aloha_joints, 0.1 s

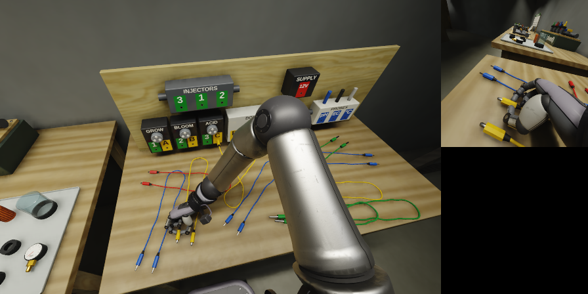R joints 117 3 23 111 -117 31 70, 322 78 3, -52 20 -83, 36 93 1, 2, tips 14 27 90, 17 47 91, 6 37 56, -9 34 50. Torso joints 710. Base. Head -12 48. Camera 128 -17 601, 66 -14 -74, -21 -98 0
[2.045, 0.059, 0.394, 1.934, -2.040, 0.532, 1.229, 0.02, 0.014, 0.027, 0.090, 0.017, 0.047, 0.091, 0.006, 0.037, 0.056, -0.009, 0.034, 0.050, 0.710, 0.000, 0.000, 0.000, -0.209, 0.836]

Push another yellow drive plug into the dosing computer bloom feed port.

[2.064, 0.055, 0.394, 1.944, -2.039, 0.538, 1.239, 0.00, 0.015, 0.036, 0.085, 0.017, 0.039, 0.086, 0.006, 0.037, 0.054, -0.009, 0.035, 0.048, 0.710, 0.000, 0.000, 0.000, -0.208, 0.836]
